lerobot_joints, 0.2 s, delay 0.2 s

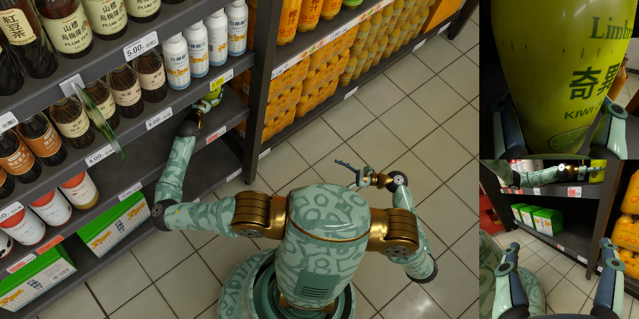R joints 13 33 -7 116 112 -71 13, 350 -72 546, 2 100 -10, 100 -2 -2, 83, tips 0 -50 96, 0 49 97. L joints 20 55 2 102 86 -10 60, 555 335 629, 97 -24 -3, -24 -97 0, 57, tips 0 33 97, 0 -34 97. Torso joints 18. Camera -265 187 1845, 44 2 -90, 12 -99 3
{"right_j1.pos": 12.7, "right_j2.pos": 32.9, "right_j3.pos": -6.7, "right_j4.pos": 115.5, "right_j5.pos": 112.3, "right_j6.pos": -70.9, "right_j7.pos": 12.6, "right_grip.pos": 100, "right_thumb_x.pos": 0.0, "right_thumb_y.pos": -49.5, "right_thumb_z.pos": 96.5, "right_index_x.pos": 0.0, "right_index_y.pos": 49.0, "right_index_z.pos": 96.9, "left_j1.pos": 20.2, "left_j2.pos": 54.9, "left_j3.pos": 2.0, "left_j4.pos": 101.8, "left_j5.pos": 85.9, "left_j6.pos": -10.0, "left_j7.pos": 59.8, "left_grip.pos": 68, "left_thumb_x.pos": 0.0, "left_thumb_y.pos": 33.4, "left_thumb_z.pos": 96.7, "left_index_x.pos": 0.0, "left_index_y.pos": -34.4, "left_index_z.pos": 96.8, "t1.pos": 18.5}

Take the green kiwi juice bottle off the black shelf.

{"right_j1.pos": 12.7, "right_j2.pos": 32.9, "right_j3.pos": -6.7, "right_j4.pos": 115.5, "right_j5.pos": 112.3, "right_j6.pos": -70.9, "right_j7.pos": 12.6, "right_grip.pos": 100, "right_thumb_x.pos": 0.0, "right_thumb_y.pos": -49.5, "right_thumb_z.pos": 96.5, "right_index_x.pos": 0.0, "right_index_y.pos": 49.0, "right_index_z.pos": 96.9, "left_j1.pos": 20.1, "left_j2.pos": 54.9, "left_j3.pos": 2.0, "left_j4.pos": 101.9, "left_j5.pos": 85.9, "left_j6.pos": -10.0, "left_j7.pos": 59.8, "left_grip.pos": 49, "left_thumb_x.pos": 0.0, "left_thumb_y.pos": 2.5, "left_thumb_z.pos": 88.5, "left_index_x.pos": 0.0, "left_index_y.pos": 13.2, "left_index_z.pos": 76.6, "t1.pos": 18.5}
